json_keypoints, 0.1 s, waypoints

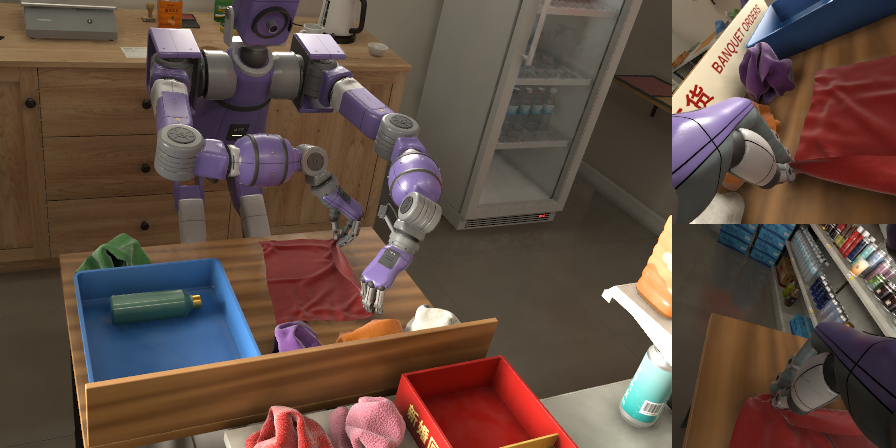R 447 152 37, 0 0 -100, 47 88 1, 0, tips 14 37 125, 22 48 125, 4 48 126, -13 47 122. L 698 110 35, 0 0 -100, -53 85 0, 0, tips 14 -40 125, 19 -50 125, 5 -48 126, -12 -46 122. Base. Camera 1686 -533 927, -75 40 -52, 38 91 16
{"right": {"points": [446.4, 151.7, 156.8, 442.2, 143.4, 36.7, 451.6, 161.1, 36.8], "thumb": [14.3, 36.8, 125.4], "index": [22.1, 48.2, 124.9], "middle": [4.2, 47.6, 125.8], "ring": [-12.7, 46.9, 121.8]}, "left": {"points": [697.9, 110.3, 154.8, 692.3, 118.7, 34.8, 702.9, 101.7, 34.8], "thumb": [13.9, -39.5, 125.0], "index": [19.0, -50.1, 125.4], "middle": [4.8, -48.0, 126.0], "ring": [-12.4, -46.5, 121.6]}, "base": [0.0, 0.0, 0.000]}

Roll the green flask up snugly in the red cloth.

{"right": {"points": [438.0, 141.3, 157.6, 433.4, 132.9, 37.6, 442.9, 150.6, 37.6], "thumb": [17.3, 58.4, 117.5], "index": [19.7, 37.1, 120.5], "middle": [4.8, 42.0, 122.9], "ring": [-12.7, 46.7, 121.8]}, "left": {"points": [697.4, 112.7, 156.7, 692.7, 119.9, 36.6, 703.3, 102.9, 36.8], "thumb": [16.8, -60.0, 117.2], "index": [19.3, -37.9, 120.5], "middle": [4.6, -42.0, 122.4], "ring": [-12.5, -47.0, 121.7]}, "base": [0.1, -0.4, 0.001]}
